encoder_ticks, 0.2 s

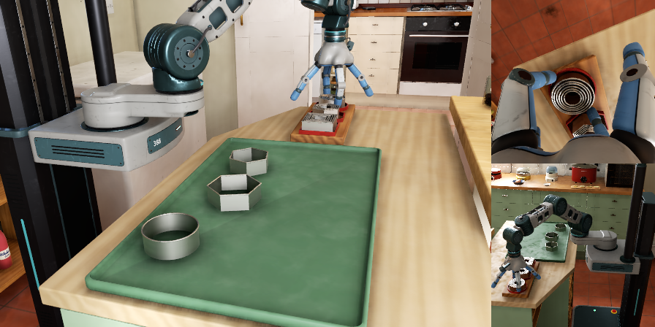R joints -8 -46 47 66 1 68 119, 520 418 57, 0 -1 -100, 41 -91 1, 86, tips 0 -53 157, 112 0 148, 0 52 158, -113 0 147. Torso joints 582. Base. Camera 673 -891 383, -29 88 -38, 95 30 -3
1959,1528,2583,2796,2057,2816,3400,86,0,-53,157,112,0,148,0,52,158,-113,0,147,582,0,0,2048

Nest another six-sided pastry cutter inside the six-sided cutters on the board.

1956,1532,2573,2792,2058,2830,3399,87,0,-53,157,122,0,140,0,53,158,-123,0,139,582,0,0,2048
